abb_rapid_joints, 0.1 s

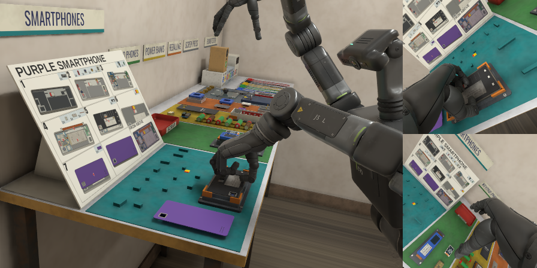R joints 160 23 -85 65 -82 105 -136, 529 -130 341, 0 0 -100, 100 0 0, 96, tips 15 -12 123, 21 106 124, 4 106 125, -13 107 122, -28 104 102. L joints 143 52 -106 121 83 -67 58, 520 161 25, 0 -1 -100, -97 25 0, 17, tips 17 -24 106, 17 -70 108, 6 -43 74, -10 -40 66, -21 -39 60. Torso joints 94. Base. Camera 601 900 386, 0 -95 -32, -100 -3 9
T_ROB_R: MoveAbsJ [160.0,23.1,-85.3,65.3,-81.9,104.9,-136.1], vmax, fine, tool0;
T_ROB_R: g_MoveTo 96.0;
T_ROB_R: Set_thumb [14.9,-12.0,123.1];
T_ROB_R: Set_index [21.1,105.7,124.2];
T_ROB_R: Set_middle [3.9,106.3,125.3];
T_ROB_R: Set_ring [-12.5,106.7,121.6];
T_ROB_R: Set_little [-28.2,104.4,102.2];
T_ROB_L: MoveAbsJ [143.1,52.5,-105.9,121.3,83.4,-67.5,57.6], vmax, fine, tool0;
T_ROB_L: g_MoveTo 17.2;
T_ROB_L: Set_thumb [16.6,-24.4,106.2];
T_ROB_L: Set_index [17.2,-69.7,108.0];
T_ROB_L: Set_middle [6.4,-43.5,74.2];
T_ROB_L: Set_ring [-9.9,-40.3,66.3];
T_ROB_L: Set_little [-21.5,-39.0,59.5];
Set_torso [94.1];
Set_base [0.0,0.0,0.0];

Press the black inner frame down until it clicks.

T_ROB_L: MoveAbsJ [142.4,52.6,-106.2,121.8,82.4,-67.1,57.8], vmax, fine, tool0;
T_ROB_L: g_MoveTo 17.3;
T_ROB_L: Set_thumb [16.6,-24.3,106.2];
T_ROB_L: Set_index [16.5,-69.6,108.4];
T_ROB_L: Set_middle [6.4,-43.5,74.3];
T_ROB_L: Set_ring [-9.9,-40.3,66.4];
T_ROB_L: Set_little [-21.3,-39.1,59.5];
